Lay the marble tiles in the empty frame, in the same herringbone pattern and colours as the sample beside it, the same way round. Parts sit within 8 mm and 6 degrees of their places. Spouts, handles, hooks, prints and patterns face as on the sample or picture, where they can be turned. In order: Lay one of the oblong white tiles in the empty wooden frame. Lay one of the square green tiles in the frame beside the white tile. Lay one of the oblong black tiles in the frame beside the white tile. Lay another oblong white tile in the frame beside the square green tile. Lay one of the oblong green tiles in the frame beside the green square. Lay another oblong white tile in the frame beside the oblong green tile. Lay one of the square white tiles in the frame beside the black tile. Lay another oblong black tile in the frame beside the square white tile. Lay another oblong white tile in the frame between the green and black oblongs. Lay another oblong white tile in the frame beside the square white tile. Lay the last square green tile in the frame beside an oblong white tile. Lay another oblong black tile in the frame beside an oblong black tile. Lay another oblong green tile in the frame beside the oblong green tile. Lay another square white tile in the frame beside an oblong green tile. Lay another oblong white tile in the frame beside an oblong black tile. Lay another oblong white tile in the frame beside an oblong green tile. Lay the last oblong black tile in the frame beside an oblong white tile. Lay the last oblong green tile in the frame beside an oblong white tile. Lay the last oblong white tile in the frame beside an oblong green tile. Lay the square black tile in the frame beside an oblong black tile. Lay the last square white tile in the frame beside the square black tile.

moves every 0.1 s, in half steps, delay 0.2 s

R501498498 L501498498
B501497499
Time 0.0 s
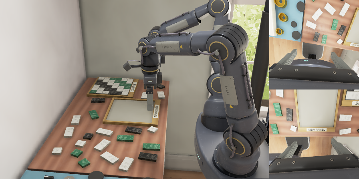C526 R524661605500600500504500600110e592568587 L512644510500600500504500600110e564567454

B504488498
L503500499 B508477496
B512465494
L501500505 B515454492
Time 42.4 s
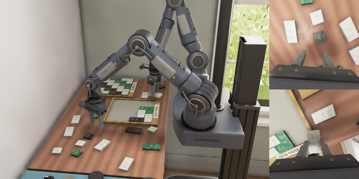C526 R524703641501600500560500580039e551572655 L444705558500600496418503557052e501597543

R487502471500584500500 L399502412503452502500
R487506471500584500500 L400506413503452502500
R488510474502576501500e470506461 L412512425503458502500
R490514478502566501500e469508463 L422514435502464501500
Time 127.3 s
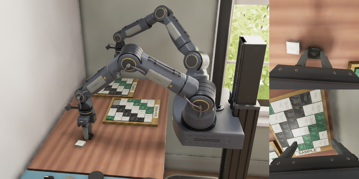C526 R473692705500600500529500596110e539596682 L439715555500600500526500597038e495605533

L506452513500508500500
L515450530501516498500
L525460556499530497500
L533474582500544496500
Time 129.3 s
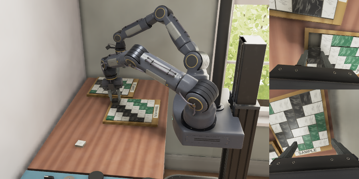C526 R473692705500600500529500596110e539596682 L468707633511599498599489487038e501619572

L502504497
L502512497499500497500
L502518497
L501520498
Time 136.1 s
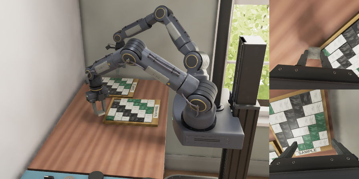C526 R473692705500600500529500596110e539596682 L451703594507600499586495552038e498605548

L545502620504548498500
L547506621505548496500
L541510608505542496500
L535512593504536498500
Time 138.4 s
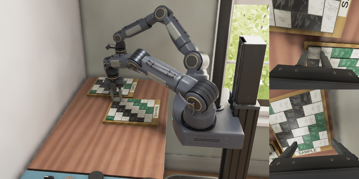C526 R473692705500600500529500596110e539596682 L469711642510599499599490488038e504627580

L502500497500500500500
L504498498
hold
hold
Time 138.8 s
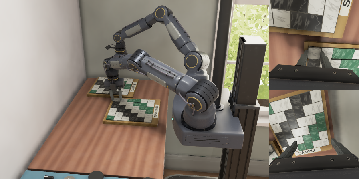C526 R473692705500600500529500596110e539596682 L469712642510599499599490487038e504627580

L501496498
L501488498
L502478497500500500540
L500470484502500501540
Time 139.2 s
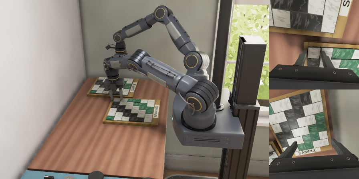C526 R473692705500600500529500596110e539596682 L469711642510599499599490487046e504627580

L498468468501500503540
L494476443501500503540
L492482423499500502540
L488478402501500503540
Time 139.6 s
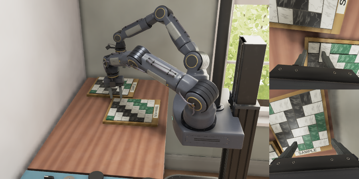C526 R473692705500600500529500596110e539596682 L469706639509600499599491487055e503622577

L488470391500500504534
L488464383500500504500
L488464386500500504500
L487464388
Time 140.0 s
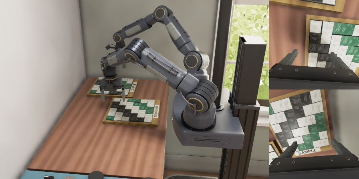C526 R473692705500600500529500596110e539596682 L466702619506600500599494487110e501609563

L487462385501500503500
L487462385500500504500e513458412
L488462386500500504500
L489466398501500503500
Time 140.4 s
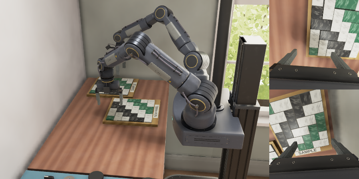C526 R473692705500600500529500596110e539596682 L463693593503600500599497487110e503594540

L491472413501500503500
L494478436
L497484454499500502500
L499492478
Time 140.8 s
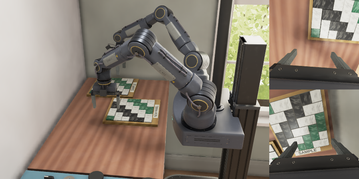C526 R473692705500600500529500596110e539596682 L460688575501600501599499487110e507588527

hold
hold
hold
hold
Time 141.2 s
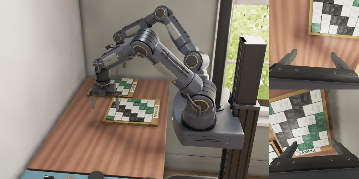C526 R473692705500600500529500596110e539596682 L460687573500600500599500487110e508588525

hold
hold
hold
hold
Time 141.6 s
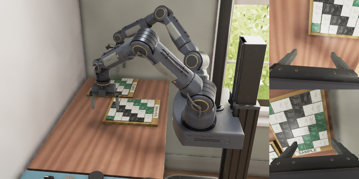C526 R473692705500600500529500596110e539596682 L460687573501600500599500487110e508588525

hold
hold
hold
hold
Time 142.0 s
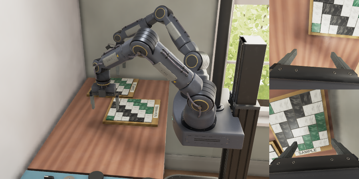C526 R473692705500600500529500596110e539596682 L460687573501600500599500487110e508588525

done
